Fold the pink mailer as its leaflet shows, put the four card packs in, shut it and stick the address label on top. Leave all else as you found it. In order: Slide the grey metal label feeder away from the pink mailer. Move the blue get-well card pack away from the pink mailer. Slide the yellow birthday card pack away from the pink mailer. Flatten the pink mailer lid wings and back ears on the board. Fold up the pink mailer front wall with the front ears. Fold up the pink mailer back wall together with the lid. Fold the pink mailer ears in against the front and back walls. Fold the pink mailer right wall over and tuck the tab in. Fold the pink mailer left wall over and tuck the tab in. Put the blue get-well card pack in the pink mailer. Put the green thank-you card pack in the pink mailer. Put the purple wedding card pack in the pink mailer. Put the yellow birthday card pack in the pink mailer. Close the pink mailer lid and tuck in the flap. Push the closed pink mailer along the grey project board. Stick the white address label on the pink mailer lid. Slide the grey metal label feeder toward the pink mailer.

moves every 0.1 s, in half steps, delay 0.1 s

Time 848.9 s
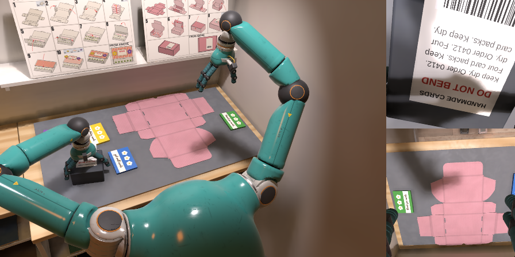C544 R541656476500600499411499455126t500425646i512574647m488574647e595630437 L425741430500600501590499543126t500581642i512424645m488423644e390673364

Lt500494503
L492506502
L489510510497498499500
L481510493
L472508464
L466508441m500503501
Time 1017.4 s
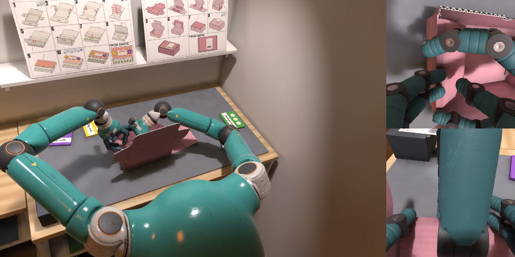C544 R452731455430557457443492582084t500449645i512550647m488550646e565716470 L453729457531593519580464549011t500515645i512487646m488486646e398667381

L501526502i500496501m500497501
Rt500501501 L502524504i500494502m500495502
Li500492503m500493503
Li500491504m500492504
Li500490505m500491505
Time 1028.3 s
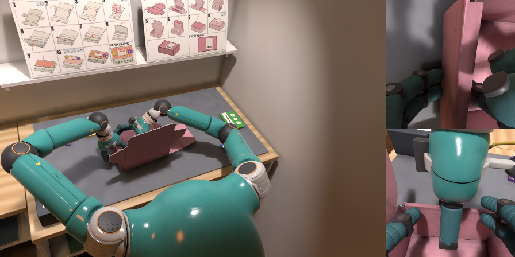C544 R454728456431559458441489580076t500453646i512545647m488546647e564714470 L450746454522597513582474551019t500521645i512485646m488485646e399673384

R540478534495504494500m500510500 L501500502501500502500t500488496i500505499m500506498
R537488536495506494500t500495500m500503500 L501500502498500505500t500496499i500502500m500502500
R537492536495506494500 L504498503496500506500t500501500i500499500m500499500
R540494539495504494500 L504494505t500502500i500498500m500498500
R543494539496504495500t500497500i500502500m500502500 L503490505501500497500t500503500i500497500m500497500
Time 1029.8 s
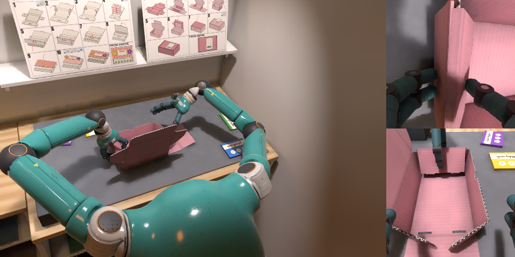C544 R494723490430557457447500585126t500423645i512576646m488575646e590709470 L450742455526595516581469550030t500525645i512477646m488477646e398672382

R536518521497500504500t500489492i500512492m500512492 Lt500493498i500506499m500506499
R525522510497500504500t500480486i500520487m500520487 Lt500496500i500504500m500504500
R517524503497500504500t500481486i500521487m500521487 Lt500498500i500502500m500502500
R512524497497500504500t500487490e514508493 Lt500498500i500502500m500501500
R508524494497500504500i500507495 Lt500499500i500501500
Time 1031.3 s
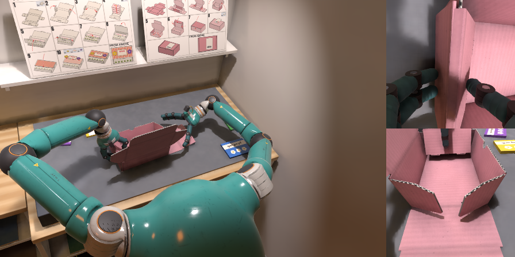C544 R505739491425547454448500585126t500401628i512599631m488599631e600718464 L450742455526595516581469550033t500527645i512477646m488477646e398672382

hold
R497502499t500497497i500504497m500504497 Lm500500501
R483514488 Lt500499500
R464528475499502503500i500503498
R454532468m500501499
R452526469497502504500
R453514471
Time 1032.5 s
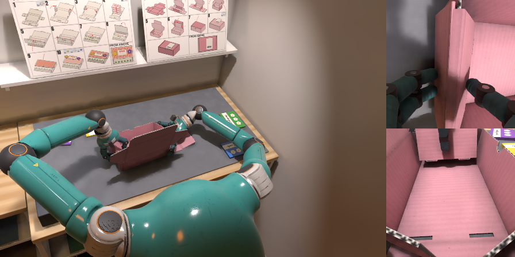C544 R490746481423544454449500586126t500405632i512596633m488594634e594726462 L450742455526595516581469550033t500527645i512477646m488476647e398672382

R504494500499500503500t500504503i500493504m500495503
R504492500500500504500
R505492502498500505500t500503502
R505494502t500502502m500498501
R505494502499500503500t500503502i500498501m500498501
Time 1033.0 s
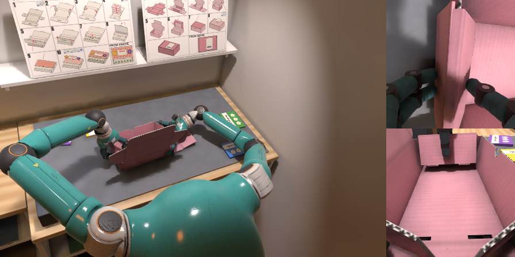C544 R490744481421540453449500586126t500407633i512593635m488592635e595727462 L450742455526595516581469550033t500527645i512477646m488476647e398672382

R505494502499500503500i500498501
R505494502t500504503i500495503m500496502
R505494502499498503500t500504503i500495503m500495502
R505494502497498504500t500504503i500495503m500495502
R504494503t500505503i500494503m500495502
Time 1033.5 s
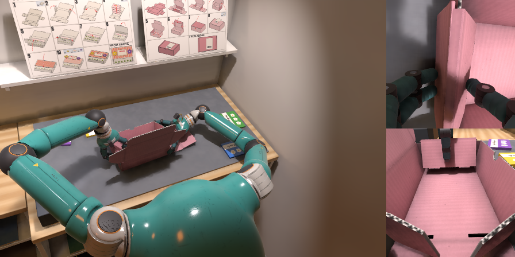C544 R492742481420538453449500586126t500410636i512590636m488589637e596727461 L450742455526595516581469550033t500527645i512477646m488476647e398672382

Rt500505503i500493504m500496502
Rt500506503i500493504m500496502
Rt500506503i500494504m500497502
Rt500507503i500494503m500496502
Rt500506503m500495503
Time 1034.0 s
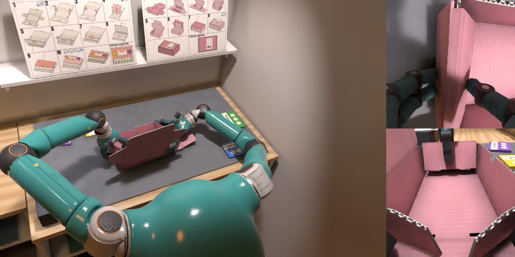C544 R492741481420536452448500586126t500414638i512586638m488584639e596727461 L450742455526595516581469550033t500527645i512477646m488476647e398672382

R500500500t500506503i500494503m500494503
Rt500506503m500493503
Rt500507504i500495503
Rt500507504i500495503m500492504
Rt500508504i500494503m500492504
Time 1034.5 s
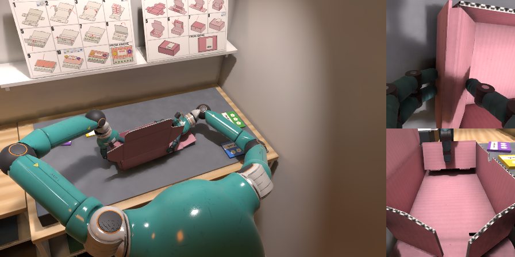C544 R492741482420536452448500586126t500418640i512583640m488580641e596727461 L450742455526595516581469550033t500527645i512477646m488476647e398672382

Rt500508504i500494503m500490505
Rt500508504i500494503m500489505
Rt500508504m500489505
R499504498t500509504i500494503m500488505
R499510498t500511504i500494503m500486505
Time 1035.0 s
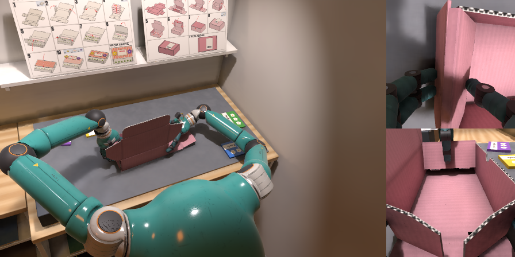C544 R493741482420536452448500586126t500419642i512579642m488578643e596727461 L450742455526595516581469550034t500527645i512476646m488475647e398672382

R497512499m500485505
R497512499t500511505m500485506 Li500502500m500503499
Ri500493503 L497504499498500501500t500494499i500506499m500506499
R498504496 L495508498497500504500t500488497i500510498m500510497
R498504496t500513505m500483506 L492510497496500506500t500483494i500514496m500514496
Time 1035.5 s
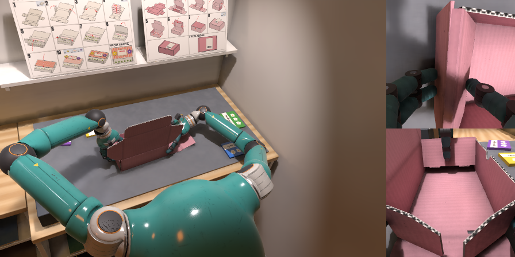C544 R493743482420536452449500586126t500419642i512579643m488578644e596728461 L450743455526595515581470550031t500526645i512478646m488477647e398672383

L491510495496500506500
L491508495496500506500t500487496i500511497m500511497
Rt500512505i500493503m500482506 L494506496i500508498m500508498
L494504496i500507499m500506499
L492504497t500493498i500506499m500506499
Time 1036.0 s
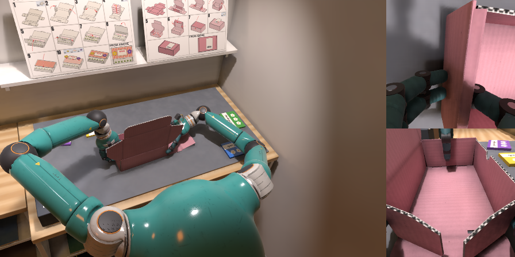C544 R492743482420536452449500586126t500419642i512579643m488578644e596728461 L448745454521597513583475551007t500513642i512489643m488489643e399672383

L491504495t500492497i500506499
Ri500494503m500481506 L491506495t500490497m500505499
hold
Lt500489496
Rt500511505i500495503m500482506 Lt500488496i500505499
Lm500505499
Rt500509504i500496502m500484505
Rt500508504m500486505 Lt500488495i500506498
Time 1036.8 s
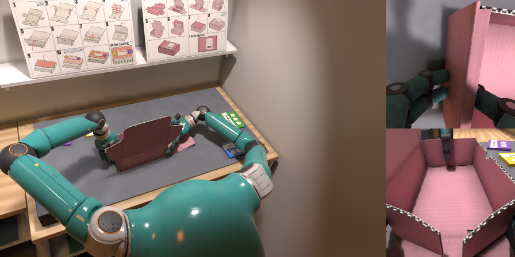C544 R492743481420536452449500586126t500418642i512579643m488577644e596728461 L447744453521597513583475551005t500514644i512492644m488491644e398672382

Rt500506503i500497501m500490504 Lt500487494i500507497m500506498
R499504498t500503502i500499501m500496502 Lt500479489i500512494m500511495
R496504497t500500499i500501500m500501500 Li500513494m500512495
R496504495499500498500t500499499i500502499m500502499 Lt500478489i500514494m500513495
R494504496t500497498i500503498m500502498 L495506498
R494502496t500496497i500504497m500503497
R494500496502500499500t500490493i500510493m500511492
R494498496t500489491i500511492m500514491
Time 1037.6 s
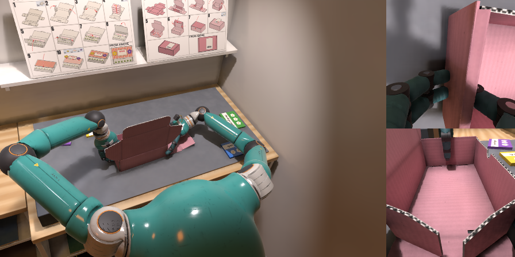C544 R491744481420537452449500586126t500415640i512583642m488580643e595728461 L447745453521597513583475551004t500513643i512492644m488492645e398672382

Rt500499500i500499501m500501500
R504494505501500497500t500508505i500493504
R516488515t500501501i500497502m500498502
R527482525503500496500t500506504i500496503m500496503
R536478529502500495500t500508504i500493503m500494503
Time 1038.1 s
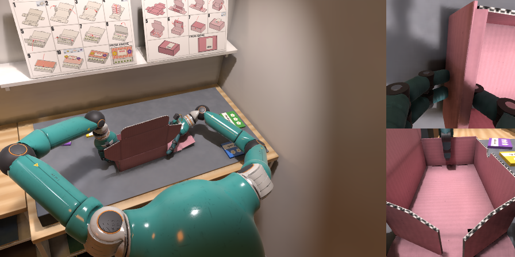C544 R492742481421539453449500586126t500413638i512585640m488585640e596726461 L446744453521597513583475551004t500513643i512492644m488491645e398672382

R537476531504500494500t500501501i500498501m500497502
R535476532504500494500t500503501i500496502m500496502e516466510
R526474527504500494500t500508504i500493504m500492504 Le501498502
R516472521503500492500t500504503i500497503m500495503
R505474515503500492500t500508505i500490504m500489504
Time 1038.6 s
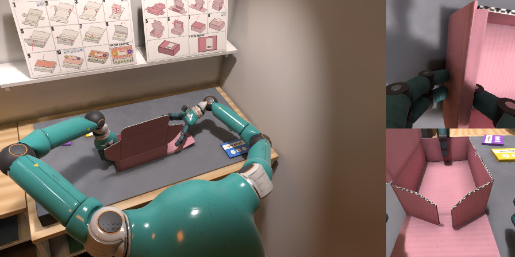C544 R501736489423544454449500586126t500418640i512580643m488580643e599719464 L446744453521597513583475551004t500513643i512492644m488491645e398672382

R498478510504500494500t500507503i500490502m500491502
R494476507504500494500t500509503i500488502m500491502
R494478505504500494500t500508501i500494501m500493501
R491478504504500494500t500507500i500495500m500494500
R490480502504500494500i500494500m500493500
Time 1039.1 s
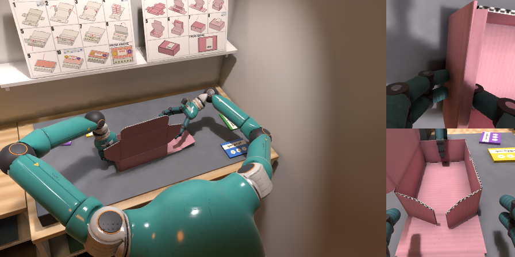C544 R501729492426550456449500586120t500430646i512567647m488568647e597713466 L446744453521597513583475551004t500513643i512492644m488491645e398671382

R485478501504500494500t500509500i500489500m500489500
R480480496504500494500t500509500i500489500m500488500
R468482484504500494500t500509500i500488500m500488500
R454486473504500494500t500507500i500495500m500495500
R442492461t500506500i500495500m500495500
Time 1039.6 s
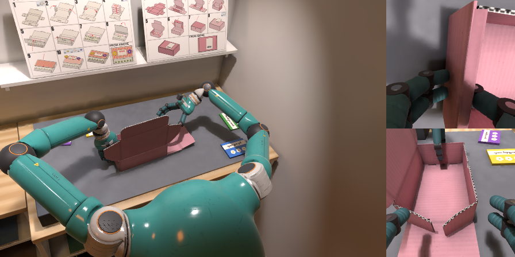C544 R497724491429556458449500586094t500442646i512554647m488553647e594709469 L446744453521597513583475551004t500513643i512492644m488491645e398671382

R434494454503500496500t500507500i500497500
R430498451503500496500t500500501i500496500m500495500
R430498451503500496500t500498500i500501500m500501500
R427500448t500501500i500501500
R422500442504498498500
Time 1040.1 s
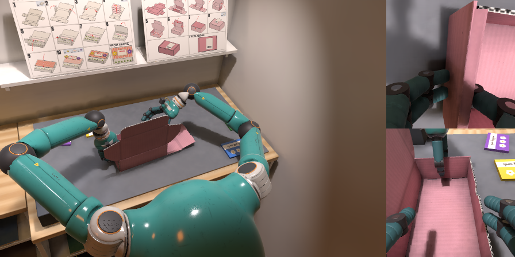C544 R479723479431560459449500586084t500446646i512548647m488548647e584709471 L446744453521597513583475551004t500513643i512492644m488491645e398671382

R417506435507496501500t500503499
R413510433509494505500
R413514433508492507500
R416516434508492507500
R443512454505496506500
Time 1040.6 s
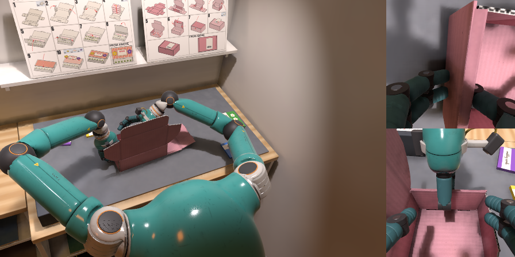C544 R457725461432561459445494583083t500449645i512550647m488550647e567711471 L446744453521597513583475551004t500513643i512492644m488491645e398671382

R478504482
hold
R501502502500500500500
Lt500480490m500512495
R492512497 Lt500484493i500511496m500509497
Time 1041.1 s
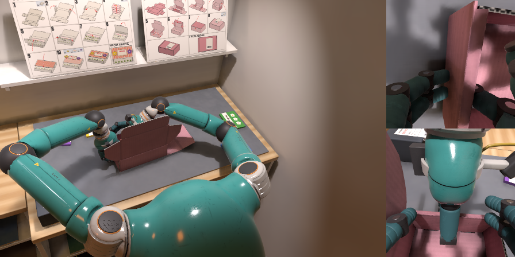C544 R450726455431560460444491582083t500449645i512550647m488550647e561712470 L446744453521597513583475551004t500513643i512492644m488491645e398671382

R486524493 Lt500487495i500508497m500506498
R490532494 Lt500489496i500507498m500505499
R500530500 Lt500490496i500505498m500504499
R506534504 L497508499497500504500t500491496m500503499
R509540509501500497500 L498508501494500507500i500504498m500502499
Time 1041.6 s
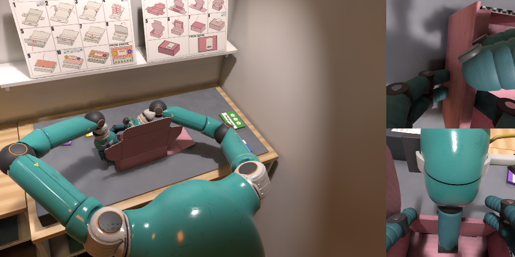C544 R448730454431559459443490582083t500450645i512550647m488550647e560714470 L446744453521597513583475551005t500514644i512492645m488491645e398671382

R509540509t500498501 L499508503493500508500t500492497i500503499m500501500
L499508503494500507500
R508538507 L498506501496500506500
Rt500497501 Li500502499
hold
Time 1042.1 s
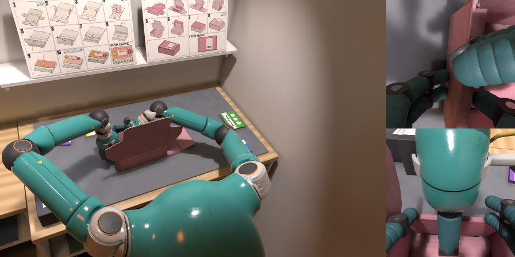C544 R448730454430558458444493582082t500451646i512550647m488550647e560715469 L447745453515598510584482551006t500514644i512492645m488490645e400670385

Rt500496500
Lt500492497i500504499m500503499
Rt500495500 L498508501t500485493i500509497m500508497
L498510501t500480490i500513495m500512495
hold
Rt500495500 L497512499t500480490i500513494m500512495
hold
Rt500494500
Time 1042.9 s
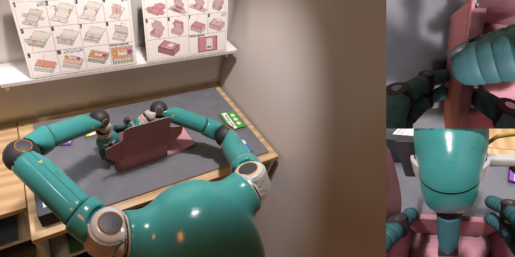C544 R448730454430558458444493583082t500450646i512550647m488550647e560715469 L447745453515598510584482551004t500513644i512492644m488491645e400670385

hold
hold
R505528506t500493500 L496510500500500496500t500478489i500513494m500513495
R504518505 L496506500501500493500t500477488i500514494m500514494
R504508503 L496504500503500492500
R503500501e503486505 L496502500503500492500
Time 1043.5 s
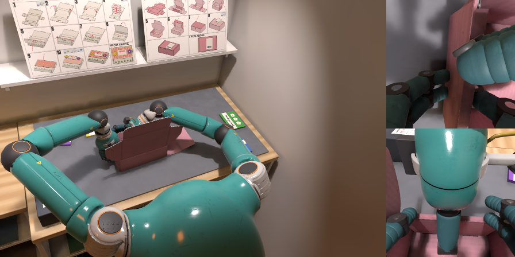C544 R448730454431559458444493583083t500449646i512550647m488550647e560715469 L447745453518598511583479551004t500513644i512492644m488491645e399671384

R503500501t500494499
hold
Rt500497499 L498502501502500499500
Rt500498500
Rt500499500
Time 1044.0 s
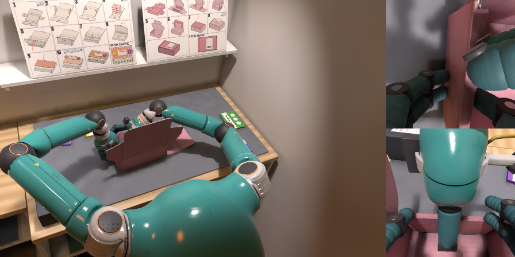C544 R448730454431560459444491582087t500445645i512550647m488550647e560713470 L446745453520597513583476550004t500513644i512492644m488491645e398672383

Rt500500499
Rt500501500 Lt500479490i500513495m500512495
R501514502498500505500t500501500 Lt500483492i500510496m500509496
R502524504495500509500t500502500 Lt500486494i500508497m500507498
R504532505 Lt500488494i500507497m500506498
R506538504503498501500t500503501 Lt500489495i500506498m500505498
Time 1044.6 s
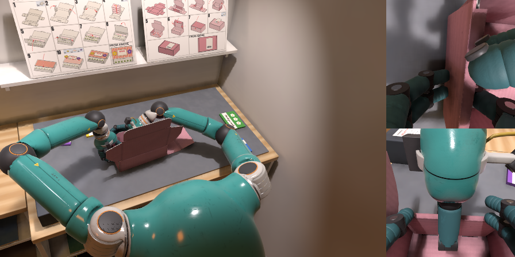C544 R448730454428555457444492583087t500446645i512550647m488550647e561715469 L446744453520597513583476551005t500513644i512492645m488491646e398672382

R504538505t500503501 Lt500490495i500505498m500504498
Rt500503501 L498502501499500498500t500492497i500504499m500503499
Rt500503501m500499500 L498498501502500495500t500497499i500501500m500501500
L500494500506500490500t500501500i500499500m500499500
L501492502507502488500t500501500i500498500m500498500
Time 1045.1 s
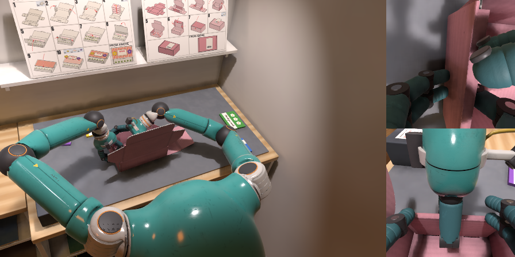C544 R449730454428554456444493582086t500447645i512550647m488551646e562717469 L446744453522596514582474550007t500515645i512491645m488490646e398672382

Rt500504501 L502488504507502486500t500499499i500501499m500500499
L502480504507502486500t500500499i500500499m500500499
Rm500498501 L499466503507502488500
L495440503509502487500t500501500m500501500e490480469
Rt500504502 L495422503507500488500
